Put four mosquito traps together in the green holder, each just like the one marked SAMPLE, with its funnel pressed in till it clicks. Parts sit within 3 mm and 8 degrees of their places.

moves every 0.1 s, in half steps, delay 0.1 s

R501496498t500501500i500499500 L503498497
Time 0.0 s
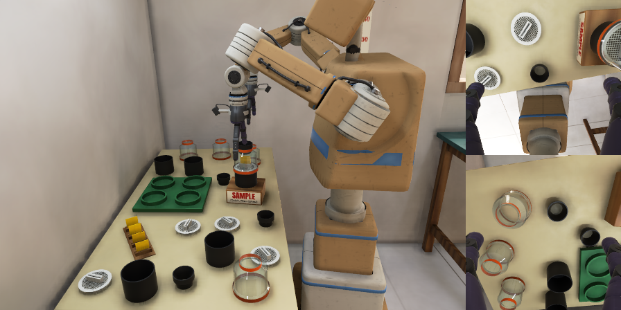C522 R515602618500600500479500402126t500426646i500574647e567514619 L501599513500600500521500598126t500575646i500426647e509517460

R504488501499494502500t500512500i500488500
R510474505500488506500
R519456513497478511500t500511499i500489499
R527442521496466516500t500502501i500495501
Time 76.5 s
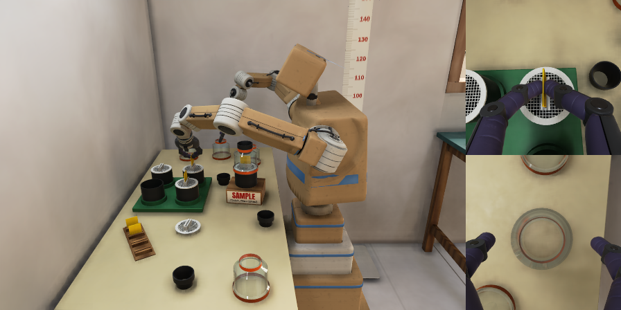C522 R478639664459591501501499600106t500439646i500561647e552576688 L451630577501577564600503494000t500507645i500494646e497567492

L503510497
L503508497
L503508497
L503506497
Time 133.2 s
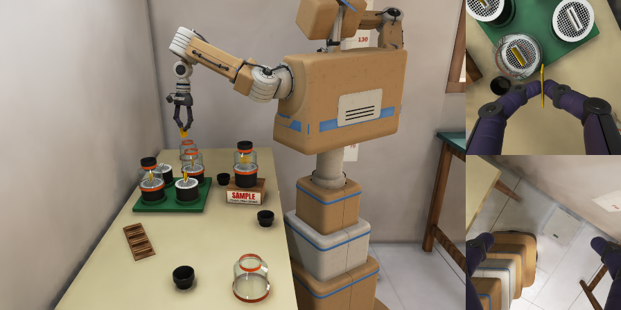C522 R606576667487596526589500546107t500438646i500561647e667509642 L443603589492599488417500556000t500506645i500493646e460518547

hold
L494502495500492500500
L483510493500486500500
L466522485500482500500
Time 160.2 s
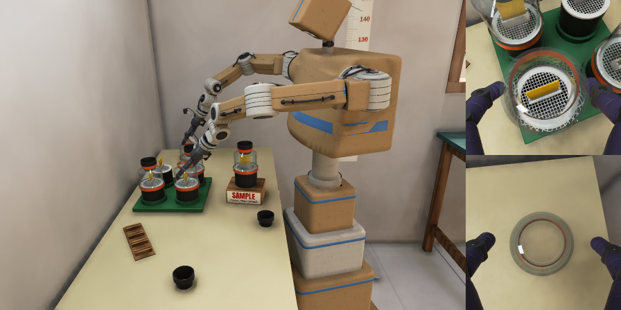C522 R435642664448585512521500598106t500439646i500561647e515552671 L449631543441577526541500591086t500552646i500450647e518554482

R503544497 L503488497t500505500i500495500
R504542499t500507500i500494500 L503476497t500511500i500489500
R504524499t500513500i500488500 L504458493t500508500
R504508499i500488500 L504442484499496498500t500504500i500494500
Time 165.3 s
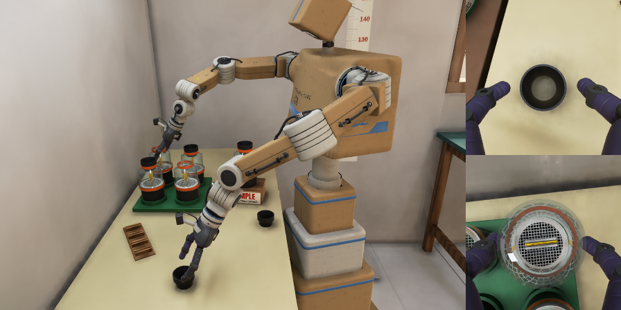C522 R418629580448585512521499598084t500448646i500548647e489549608 L460653435448585489480500598074t500545646i500455646e539560427

R502508501
R504506501
R505504503498500501500
hold
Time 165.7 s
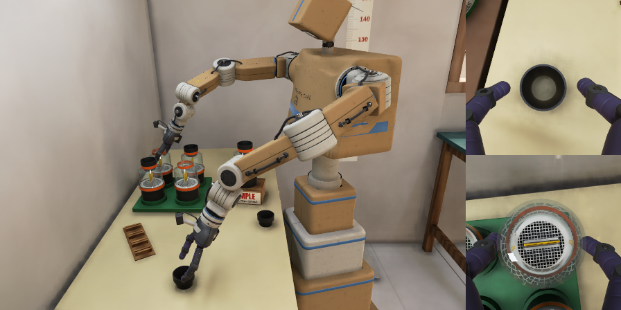C522 R418631580448585512521500598084t500448646i500549647e489550608 L460653435448585489480500598074t500545646i500455646e539560427

hold
Rt500514500i500479498 L501506502
Rt500505500i500493500 L500516500
R503498503t500499500i500501500 L501524502
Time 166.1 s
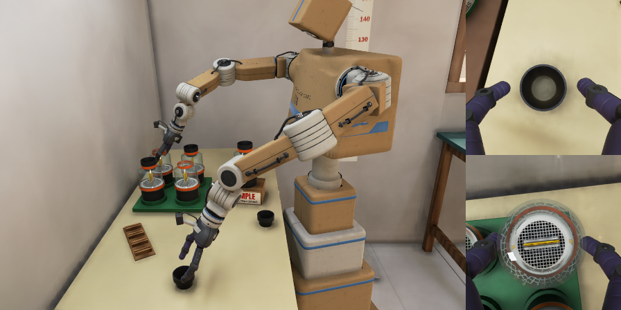C522 R418632580448585511521500598085t500448646i500549647e489550608 L459654435448585489480500598074t500545646i500455646e539561427

R503494503t500497500i500503500 L502526501t500494500i500506500
R503488503t500495500i500505500 L502514501t500488500i500512500
R504478501t500490500i500512500 L502504501t500488500i500512500
R504458501502498499500t500492500i500510500 L502496501t500488500i500512500
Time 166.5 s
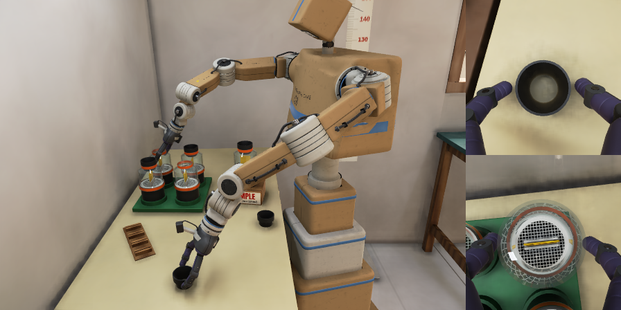C522 R418630580448585511521500598093t500443646i500553647e489549608 L459659435448585489480500598059t500538646i500462647e538564429

R508442500501496498500t500496500i500506500 Lt500496499i500507499
R522424489503490495500 L502494501t500486496i500523494
R539414478504484493500t500511500i500495500 L503492503t500476492i500538487
R558424464505476490500t500516500i500489500 L503484503t500473491i500540485
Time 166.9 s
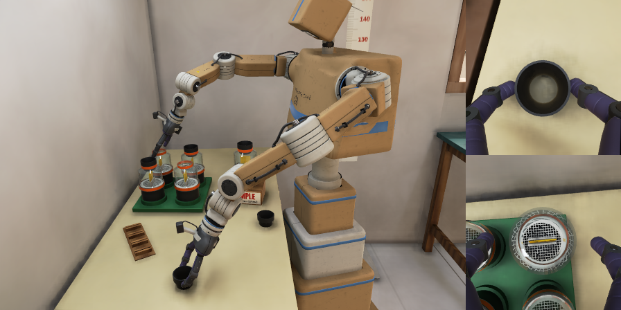C522 R420617578449586510516498599106t500438646i500561647e490539611 L459659435448585489480500598053t500535646i500465646e538564428

R573444451505470488500t500512500i500489500 L502476506500502500500t500471491i500541485
R581466444504466486500i500489500e507464488 L501464518500508500500
R584486441506466486500t500502500i500496500e510464478 L500452535502512499500
R586498440504466486500t500502500i500496500e508474479 L497440557500516500500
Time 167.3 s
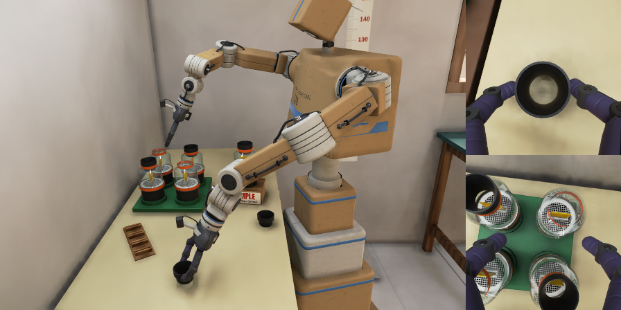C522 R436607567455589502493494600080t500452646i500549647e492530610 L459653438448585491484500599052t500534645i500465646e539559427

R587506442504464486500t500496500i500495500 L495436579500520500500
R587514442503462489500t500507500i500479498 L493436594500522500500
R584520441501464489500t500501500i500496500 L494440596499522498500
R584524441501464489500t500515499i500483498 L494442598499522498500
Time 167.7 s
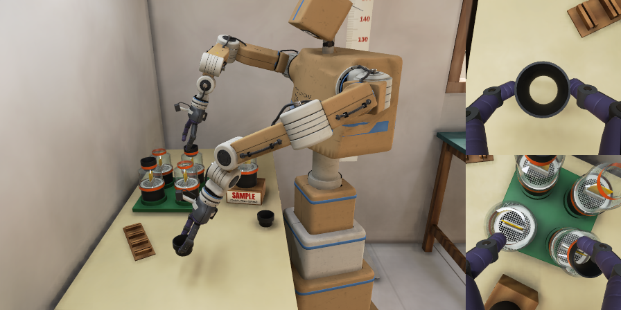C522 R454609554463593494466493594067t500454646i500538646e493528606 L458640455447585499499500600052t500533645i500465646e535552430

R584526441500462492500t500499500i500510501 L494446598500522500500
R581530444498464494500i500509500 L492450598500522500500
R582532446498464494500 L493450600500522500500
R581534444498464494500 L492450603500522500500
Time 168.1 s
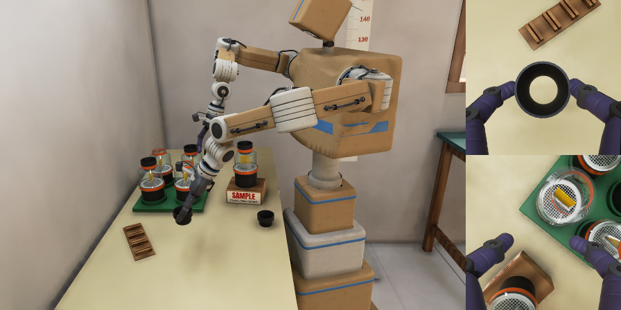C522 R472616540470594485441495581069t500456646i500542647e493532600 L455629476447585508515500599052t500533645i500465646e529546438

R579536445498464494500i500502500 L494454602501520498500
R579540445496464495500 L494456602502520499500
R580542446495464497500 L494456604500522500500
R576544448496464499500 L494458602500522500500
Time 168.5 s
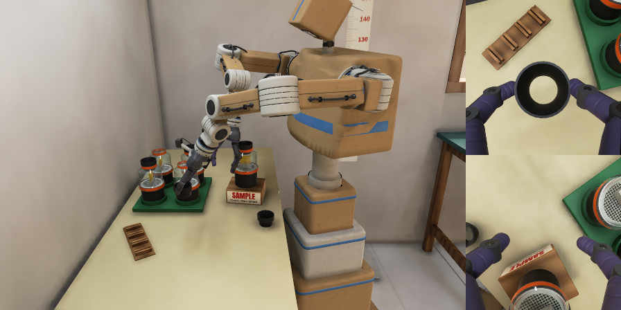C522 R490625528479595477422498562074t500455646i500545647e494538591 L454620499450585517531499595052t500533645i500465646e523541451

R576546448494466500500 L492460605500522500500
R574548448493466498500 L492464605500520500500
R572550449492466500500 L492468605501520502500
R571554451492466500500 L494474604501522502500
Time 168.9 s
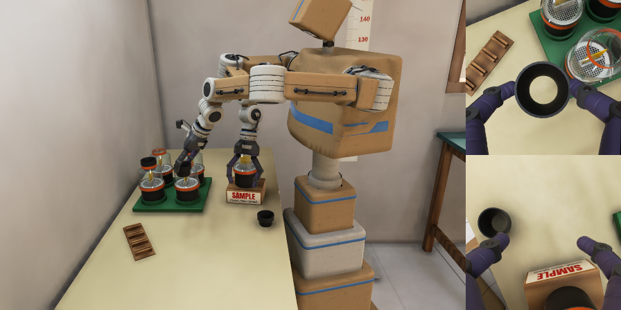C522 R506636516487594469408500539074t500455646i500545647e497547581 L451612521453585524545500589052t500533645i500465646e519538467

R568556454492466502500 L495482602500520500500
R555554462492472502500 L496496583500516500500
R540548473492478502500 L497510559501514502500
R523534487494484502500 L499516530
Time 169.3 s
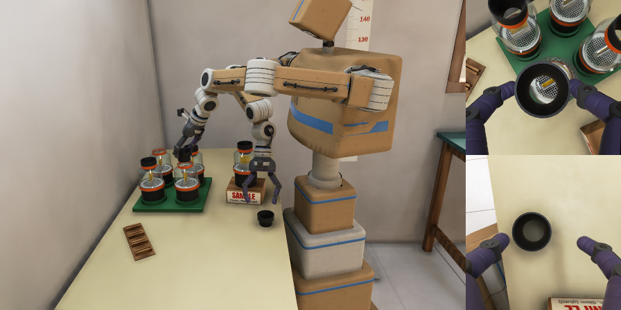C522 R519648506494592462402500518074t500455646i500545647e502557574 L450610541457585530557500582052t500533645i500465646e518539484

R511520495496490501500 L501512510
R504508499 L502506499
hold
hold
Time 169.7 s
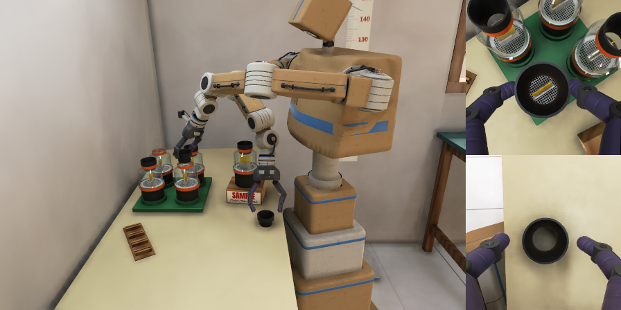C522 R521652505495591460401500511074t500455646i500545647e502559574 L449613544457585531559500581052t500533645i500465646e518540485

R502498499 L504496501500502500500
hold
L502496499
hold
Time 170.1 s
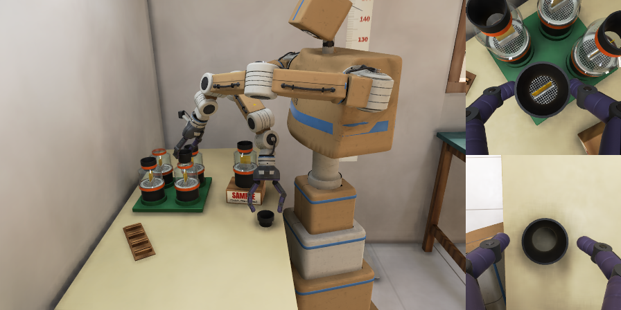C522 R521652505495591460401500511074t500455646i500545647e502559574 L449613544458585532560500580052t500533645i500465646e518540485

hold
hold
L504498499
hold
R500498500
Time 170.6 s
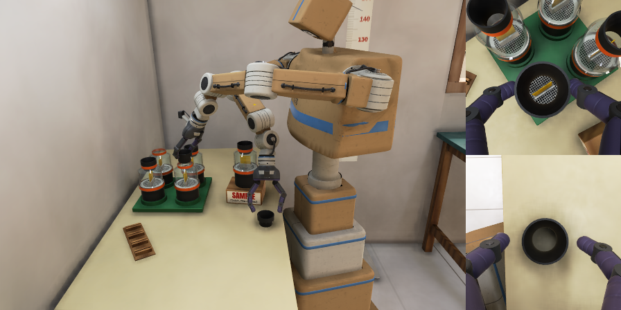C522 R521652505496591460401500511074t500455646i500545647e502559574 L449613543458585532560500580052t500533645i500465646e518540484

hold
hold
hold
L502500499
L500504500
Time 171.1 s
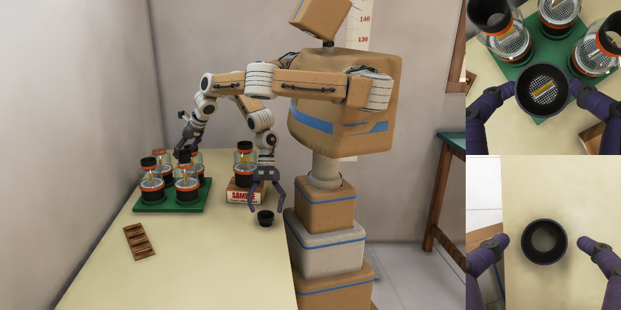C522 R521653505496591460401500511074t500455646i500545647e502559574 L449613543458585532560500580052t500533645i500465646e518541484

L501508502
L502510501
L504508501
L504508501
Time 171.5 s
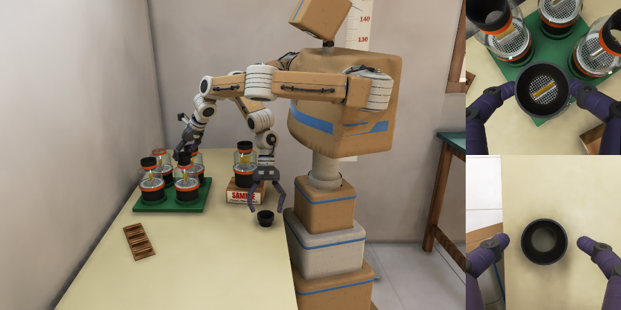C522 R521653505496591460401500511074t500455646i500545647e502559574 L449616543458585532560500580052t500533645i500465646e518542485

L504508501
L502508501
L502508501
L504508499
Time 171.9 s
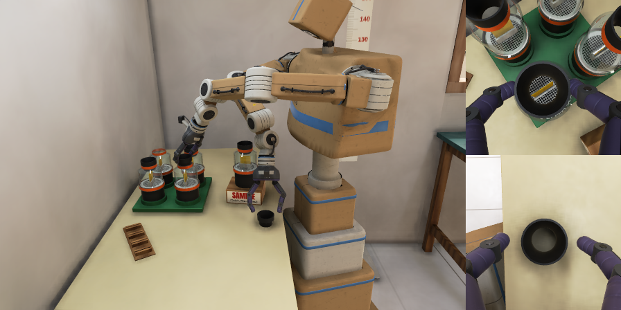C522 R521653505496591460401500511074t500455646i500545647e502559574 L449618543458585532560500580052t500533645i500465646e518544485

L504508499
L504510499
L502508501
L502508501
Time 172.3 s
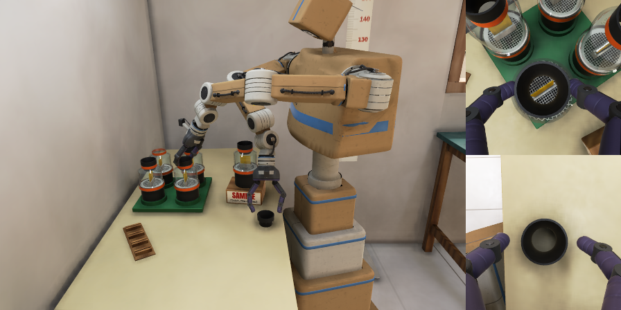C522 R521653505495591460401500511074t500455646i500545647e502559574 L449620543458585532560500580052t500533645i500465646e518545485

L502512501
L502516501
L502520501
L502520501
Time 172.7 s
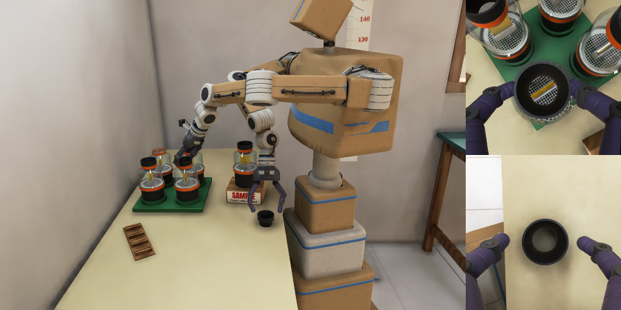C522 R521652505495591460401500511074t500455646i500545647e502559574 L449621543457584532560500580051t500533645i500465646e518546486

hold
hold
R499508504 L504512501
R498518507500498500500 L506508500t500479495i500532491
R499524504 L506506500t500493499i500512499
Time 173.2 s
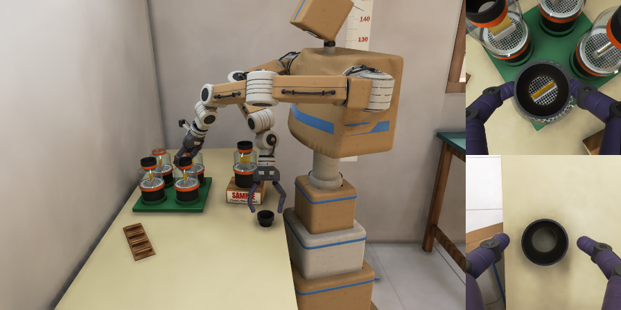C522 R521654505496591460401500511074t500455646i500545647e502561574 L449621543457584532560500580051t500533645i500465646e518546486

R501524502t500505500i500494500 Lt500501500i500499500
R502516501t500511500i500488500 L506504500t500503500i500497500
Rt500511500i500488500 L504502501t500504500i500496500
Rt500512500i500488500 L504490501t500511500i500490500
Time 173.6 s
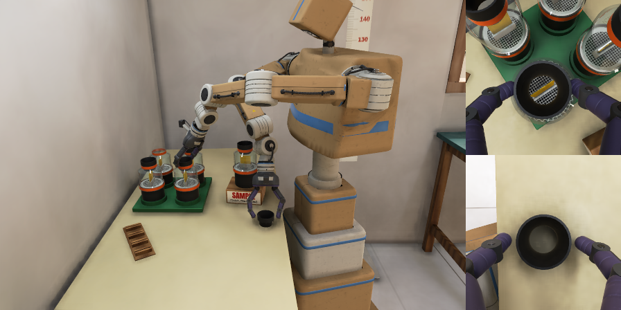C522 R520659505496591460401500511061t500461647i500538647e503564574 L449622543458585532560500580057t500536645i500463646e518546485

R504496501t500503499i500495499 L506480498500498500500
R504494501t500512497i500481496 L512470486499494498500t500507501i500494501
R502492501t500522493i500466489 L520464471500488494500
R500488500t500528491i500460485 L534468448499482490500
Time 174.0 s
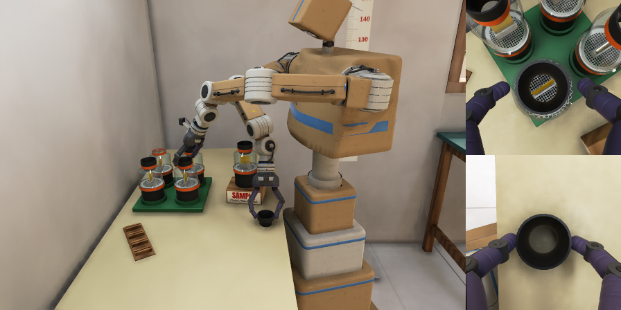C522 R521658505496591460401500511053t500465646i500535647e503563574 L450617541458585530557499582075t500546646i500454646e518541481

R500480500500502500500 L546474425498478488500t500499500i500501500
R499462502500504500500t500529491i500459484 L553480415499478490500
R495440506500504500500 L555484412499478490500
R484420515501508502500 L555488412497478489500
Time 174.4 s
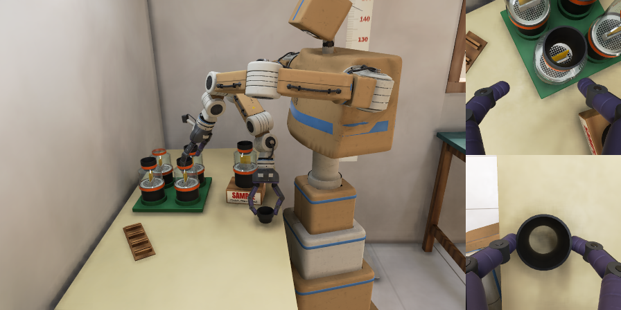C522 R520652506495591460401500512051t500466646i500534646e501558575 L460613525459588524543496590074t500546646i500455647e520536464

R470410526500512500500 L555488412497478489500
R457410536500516500500e472442546 L555490414497478489500
R448416541500518500500 L553490415497478490500
R441424547502520499500 L553490415497476490500
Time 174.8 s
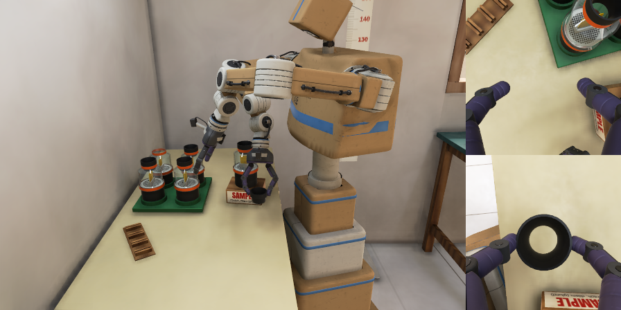C522 R512634511491591460402500522051t500466646i500534646e496545584 L472610506462591516527495596074t500545646i500455647e525533449

R436430551502520499500 L555492414497476490500
R431438554502522499500 L555492414495478491500
R425444556500522500500 L555492412495478491500e542482445
R424450559500522500500 L553494413496476493500e547472450
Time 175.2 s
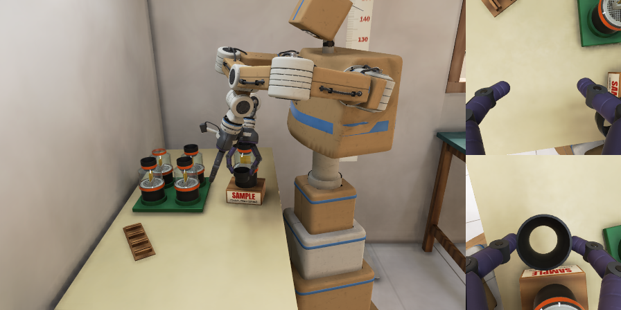C522 R497619522485591462407500537051t500466646i500534646e492535598 L483609487465593508510495599074t500545646i500455647e534530435

R424454561502522499500 L553494415496476493500e548478452
R422458561502524499500 L555492414496476493500e551480455
R421462562501524502500 L554494417496476493500e552480459
R421470562501524502500 L546496432496480495500e545490468
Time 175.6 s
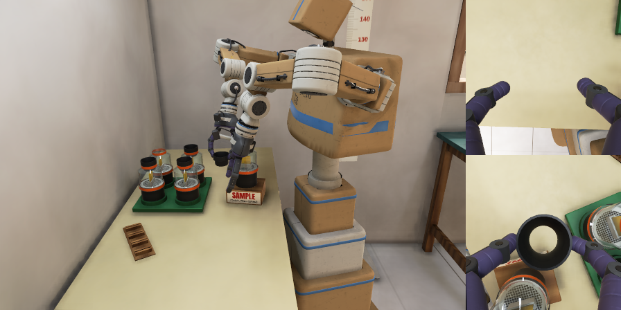C522 R480610535479591465415500552051t500466646i500534646e492529612 L495608468468595500493497600074t500545646i500455647e546525425

R417470565500524500500 L536494445497484497500e536496474
R417474565500524500500 L524496463497486497500e519496488
R419478562501524502500 L513496481497490497500e504492501
R417482565501524502500 L506496494
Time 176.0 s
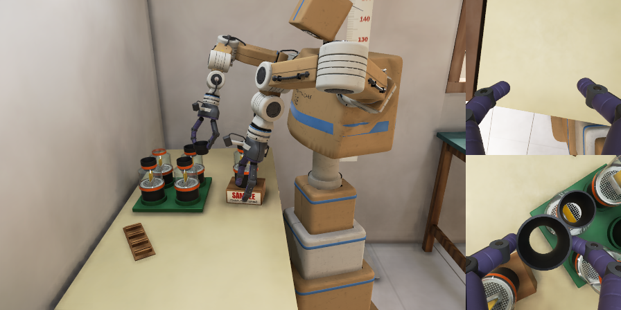C522 R461605548473591470426500567051t500466646i500534646e493528621 L501608457471595495481499598074t500545646i500455647e552524421

R416484567500524500500
R417488565500524500500
R419492562501524502500
R419500562501524502500
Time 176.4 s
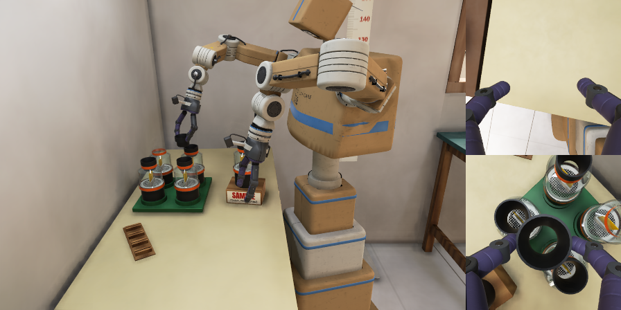C522 R442602562469592475439501579051t500466646i500534646e493528625 L502608456471596494480500598074t500545646i500455647e552524421

R417506563501522502500
R421516562501522502500
R428526558501522502500
R450534540501516502500
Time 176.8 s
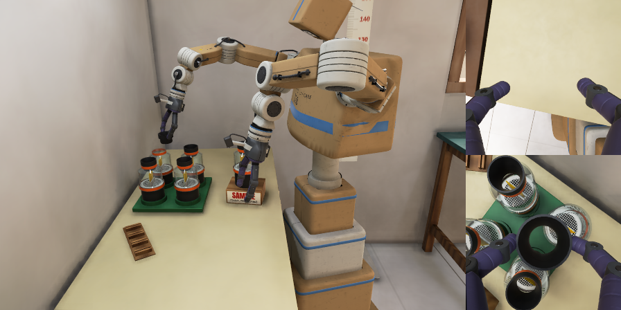C522 R424605575465592481453501588051t500466646i500534646e491533621 L502608456471596494480500598074t500545646i500455647e552524421

R468538526501512504500
R487530512
R499520502
R502506499
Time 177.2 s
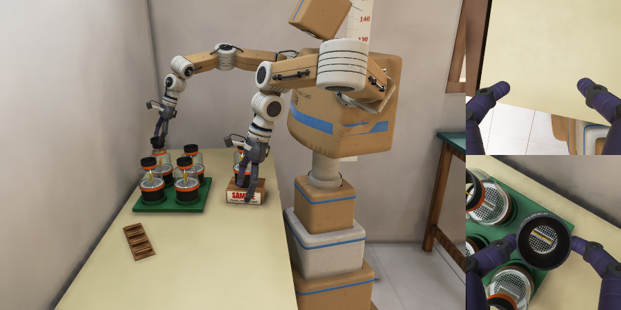C522 R417612580463591484459500591051t500466646i500534646e490537619 L502608456471596494480500598074t500545646i500455647e552524421

hold
R504498501
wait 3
R504500501
R504504501
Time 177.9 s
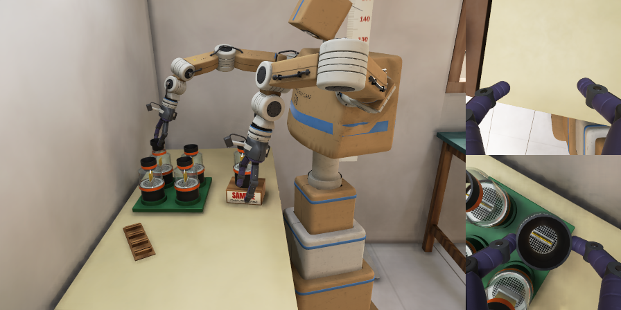C522 R417613580463591484459500591051t500466646i500534646e490538619 L502608456471596494480500598074t500545646i500455647e552524421

R505508503
R505508503
R504508501
R504508501
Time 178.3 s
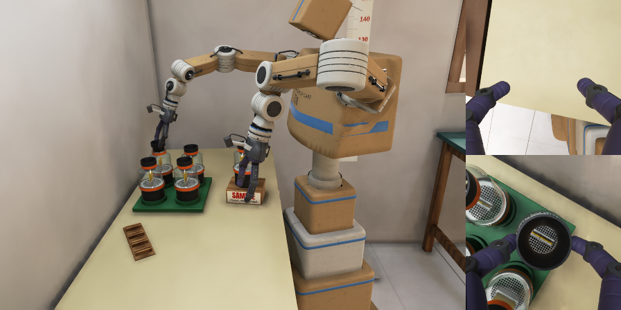C522 R417615580463591484459500591051t500466646i500534646e490539620 L502608456471596494480500598074t500545646i500455647e552524421

R504508501
R504510501
R502510501
R503508503
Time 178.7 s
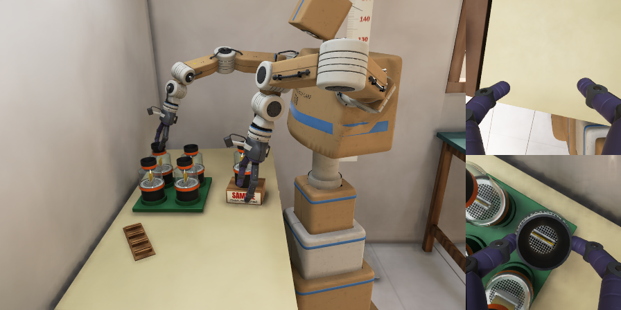C522 R418618580463591484459500591051t500466646i500534646e490540619 L502608456471596494480500598074t500545646i500455647e552524421

R505508503
R504508501
R502508501
R502508501
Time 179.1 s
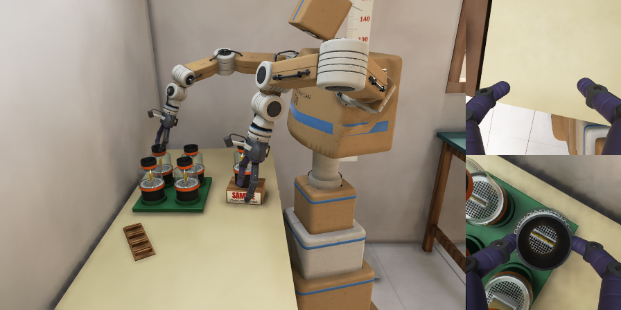C522 R418620580463591484459500591051t500466646i500534646e490541620 L502608456471596494480500598074t500545646i500455647e552524421

R502512501
R502516501
R502520501
R503522503
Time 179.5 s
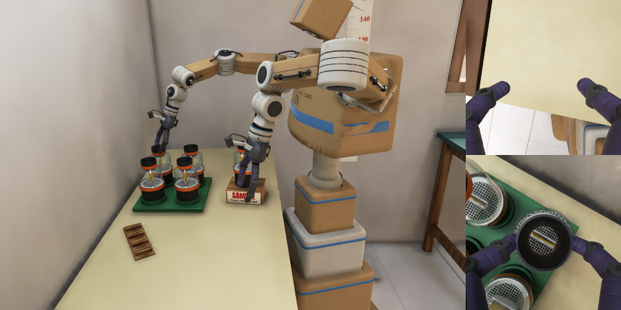C522 R417621580462591483459500591051t500467645i500534646e489542619 L502608456471596494480500598074t500545646i500455647e552524421

hold
hold
R505514503
R506508505t500521494i500468490
R506508505t500507499i500488499
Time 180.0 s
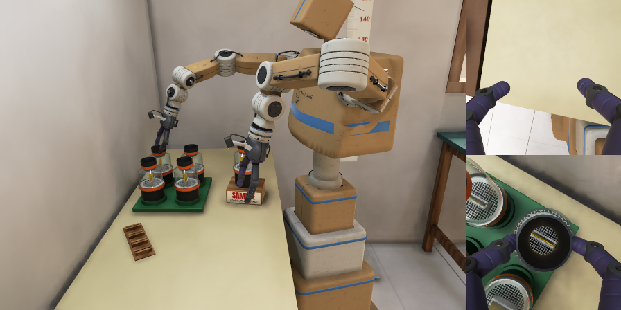C522 R417621580462591483459500591051t500467645i500534646e489542619 L502608456471596494480500598074t500545646i500455647e552524421

R505506503t500499500i500501500
Rt500497500i500503500
R505504503t500495500i500504500
R505492503t500489500i500510500
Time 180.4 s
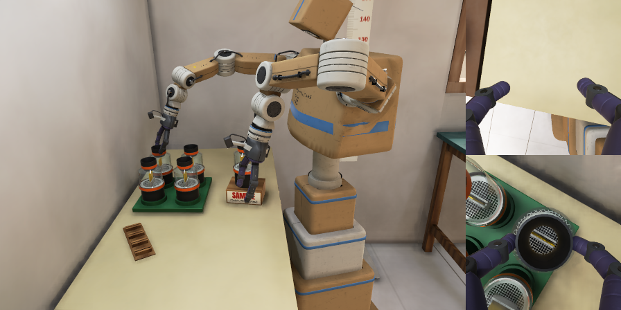C522 R418622580463591484459500591057t500464645i500537646e489543619 L502608456471596494480500598074t500545646i500455647e552524421

R507478504500502500500
R519464507499504498500t500494500i500506500
R535456510501506496500
R562456519502508493500
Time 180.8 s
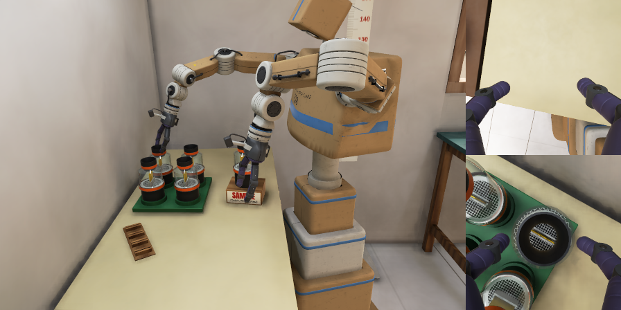C522 R420617581463592484461500592074t500454645i500545646e490538623 L502608456471596494480500598074t500545646i500455647e552524421

R586462528502510493500
R598468533500510494500
R602472534502510493500
R600476532502510493500
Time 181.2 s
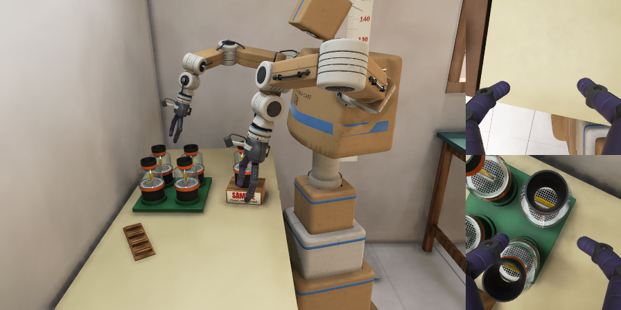C522 R435610586465593487467500594074t500454645i500545646e494533635 L502608456471596494480500598074t500545646i500455647e552524421

R602476534501510491500e529468546
R602478534501510491500e531460539 L502498499
R602480532504508493500e530460531
R588486528502508493500e527464521
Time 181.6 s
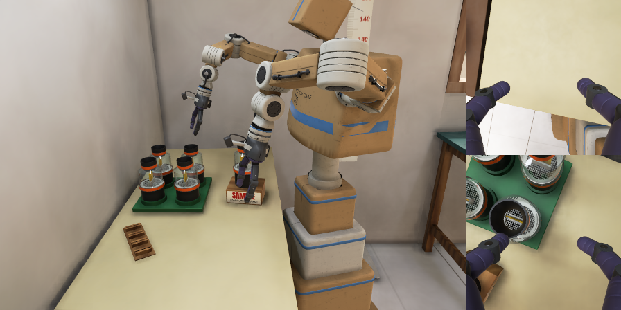C522 R459605594468594491475500597074t500454645i500545646e502525648 L502608456471596494480500598074t500545646i500455647e552524421

R570488523502508493500e525464513
R546492515502506493500e514476504
R528496508
R514496504501502498500
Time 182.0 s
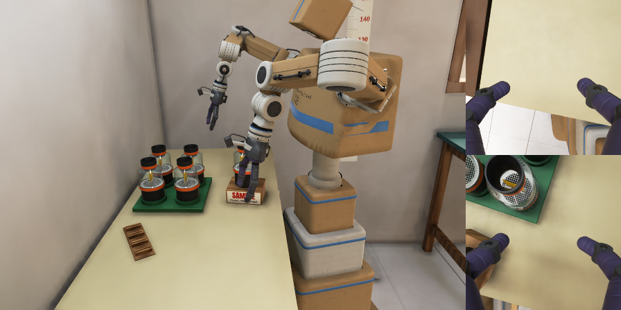C522 R472603598470595494479500598074t500454645i500545646e506519651 L502608456471596494480500598074t500545646i500455647e552524421

R507498502501502498500
hold
hold
hold
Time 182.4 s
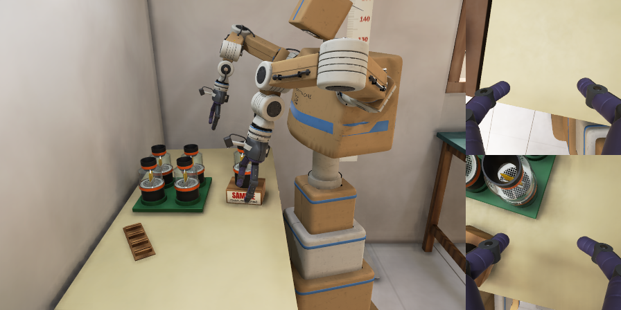C522 R473603599471596495480500598074t500454645i500545646e506519651 L502608456471596494480500598074t500545646i500455647e552524421

R502496499
hold
hold
hold
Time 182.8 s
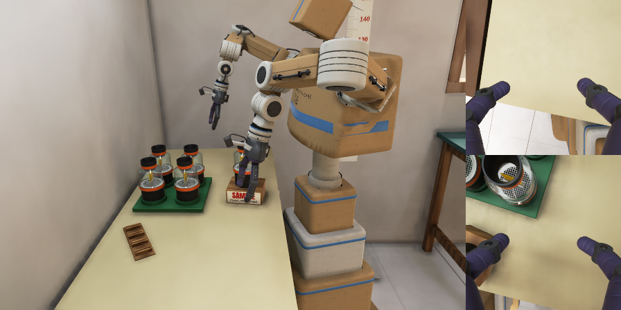C522 R473603598471596495480500598074t500454645i500545646e506519651 L502608456471596494480500598074t500545646i500455647e552524421

hold
hold
hold
